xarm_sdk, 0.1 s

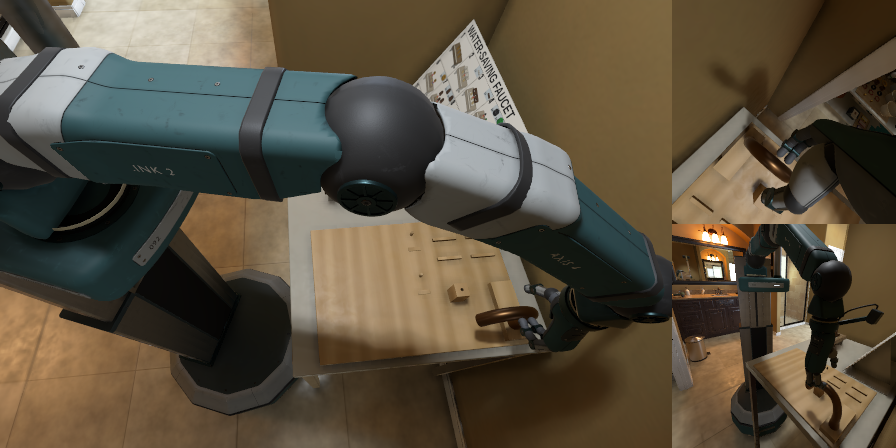R 718 96 185, -20 57 -80, 26 -75 -60, 46, tips 15 16 124, 24 78 125, 6 78 125. Base. Camera 408 -139 772, -10 46 -88, 97 26 2
arm.set_servo_cartesian([717.8, 96.5, 185.1, -143.0, 0.1, 19.1])
arm.set_gripper_position(409)
arm.move_thumb(15.0, 16.5, 124.2)
arm.move_index(23.8, 77.5, 125.0)
arm.move_middle(6.4, 77.7, 124.8)
base.move(0.0, 0.0, 0.0)

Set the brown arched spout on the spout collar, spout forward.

arm.set_servo_cartesian([720.1, 95.3, 174.7, -143.0, 0.0, 18.2])
arm.move_thumb(15.2, 16.7, 124.1)
arm.move_index(23.8, 77.6, 124.9)
arm.move_middle(6.3, 77.8, 124.8)
